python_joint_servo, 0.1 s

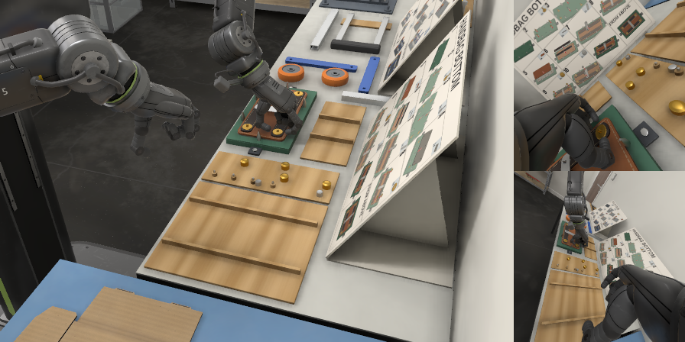R joints 114 70 -104 118 107 -57 -8, 457 -206 205, 0 1 -100, 57 82 1, 39, tips 13 4 97, 13 74 98, 5 37 63, -8 34 55, -18 33 50. L joints 102 39 -126 116 43 -58 98, 513 132 21, 0 0 -100, -100 0 0, 17, tips 14 -18 91, 14 -60 92, 5 -36 60, -9 -34 52, -18 -33 47. Torso joints 647. Base. Camera 794 -787 663, -27 75 -61, 95 32 -2
right.servo_j([1.994, 1.221, -1.810, 2.066, 1.865, -0.997, -0.147])
right.gripper.move(0.039)
right.move_thumb(0.013, 0.004, 0.097)
right.move_index(0.013, 0.074, 0.098)
right.move_middle(0.005, 0.037, 0.063)
right.move_ring(-0.008, 0.034, 0.055)
right.move_little(-0.018, 0.033, 0.050)
left.servo_j([1.783, 0.672, -2.199, 2.024, 0.751, -1.013, 1.711])
left.gripper.move(0.017)
left.move_thumb(0.014, -0.018, 0.091)
left.move_index(0.014, -0.060, 0.092)
left.move_middle(0.005, -0.036, 0.060)
left.move_ring(-0.009, -0.034, 0.052)
left.move_little(-0.018, -0.033, 0.047)
torso.move(0.647)
base.move(0.000, 0.000, 0.000)

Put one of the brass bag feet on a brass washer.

right.move_thumb(0.013, 0.004, 0.096)
right.move_little(-0.018, 0.033, 0.049)
left.gripper.move(0.018)
left.move_middle(0.005, -0.037, 0.061)
left.move_ring(-0.009, -0.034, 0.055)
left.move_little(-0.018, -0.033, 0.048)
